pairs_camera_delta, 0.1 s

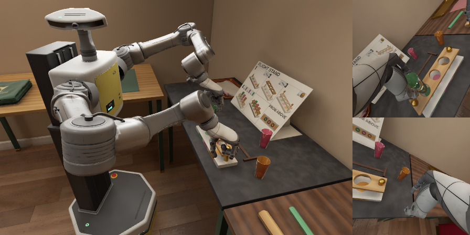R 171 135 771, 0 84 54, 98 10 -15, 25, tips 14 21 134, 16 79 136, 7 47 80, -11 44 71. L 172 -40 1004, 1 85 53, -98 -10 17, 26, tips 13 -19 134, 16 -75 135, 7 -48 68, -11 -47 60. Base. Camera 670, 0 -84 -54

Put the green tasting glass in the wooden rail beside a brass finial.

R: position x=+0 y=+0 z=+0 thumb thumb_x=+0 thumb_y=+0 thumb_z=+0 index index_x=+0 index_y=+0 index_z=+0 middle middle_x=+0 middle_y=+0 middle_z=+0 ring ring_x=+0 ring_y=+0 ring_z=+0 | L: position x=-3 y=+2 z=+0 rotation rx=+0.1 ry=-0.2 rz=+0.4 grip=-15 thumb thumb_x=+0 thumb_y=-15 thumb_z=-3 index index_x=+2 index_y=+14 index_z=-3 middle middle_x=+0 middle_y=+0 middle_z=+0 ring ring_x=+0 ring_y=+1 ring_z=+0 | base forward=+0 left=+0 turn_left=+0.0
